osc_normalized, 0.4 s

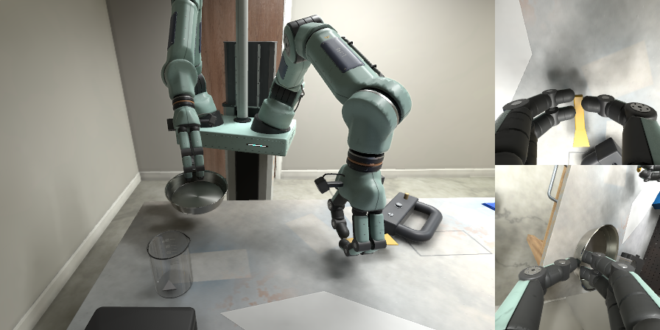R 630 73 101, 47 32 -82, 68 47 57, 0, tips 0 -11 176, 15 11 179, -15 10 177. L 713 466 35, 0 0 -100, -90 -44 0, 9, tips 0 18 158, 15 -13 160, -15 -14 160. Camera 1185 387 411, -87 -26 -42, -28 96 0

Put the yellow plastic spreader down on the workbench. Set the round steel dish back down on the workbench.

[-0.029, 0.000, -0.182, 0.011, -0.005, -0.023, 1.00, 0.000, 0.000, 0.000, 0.000, 0.000, 0.000, 0.000, 0.000, 0.000, 0.003, 0.003, -0.147, 0.024, 0.017, -0.001, 1.00, 0.000, 0.000, 0.000, 0.000, 0.000, 0.000, 0.000, 0.007, -0.001]
